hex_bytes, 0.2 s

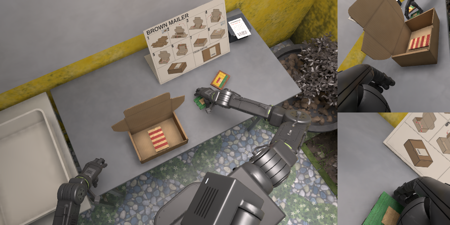R 162 1257 537, -7 100 -5, -57 0 82, 81, tips 12 -11 103, 18 89 104, 3 90 106, -11 90 102, -24 88 86. L -278 1117 160, 0 100 0, -33 0 -94, 79, tips 13 7 104, 17 -83 106, 3 -86 106, -10 -86 102, -23 -82 89. Base. Camera 2050, 0 93 36, 100 0 0

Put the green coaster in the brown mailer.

80080080080080080019C7FF85D80B80176A80A80078D7F38007947FF80E7B2826800800800800800800062800800800800800800800800800800800800800800800800800800
